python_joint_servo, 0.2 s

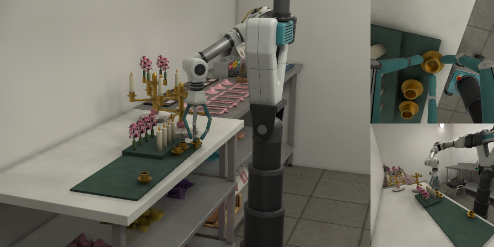R joints 94 69 -124 111 -100 61 59, 384 -317 49, 0 0 -100, -97 26 0, 37, tips 0 -26 199, 21 12 199, -21 13 199. Torso joints 485. Base. Camera -466 1800 728, 38 -89 -26, -92 -39 0
arm.servo_j([1.648, 1.204, -2.172, 1.934, -1.752, 1.067, 1.032])
arm.gripper.move(0.037)
arm.move_thumb(0.000, -0.026, 0.199)
arm.move_index(0.021, 0.012, 0.199)
arm.move_middle(-0.021, 0.013, 0.199)
torso.move(0.485)
base.move(0.000, 0.000, 0.000)

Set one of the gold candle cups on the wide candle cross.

arm.servo_j([1.636, 1.196, -2.178, 1.924, -1.758, 1.050, 1.035])
arm.gripper.move(0.030)
arm.move_thumb(0.000, -0.022, 0.199)
arm.move_index(0.017, 0.010, 0.199)
arm.move_middle(-0.019, 0.011, 0.199)
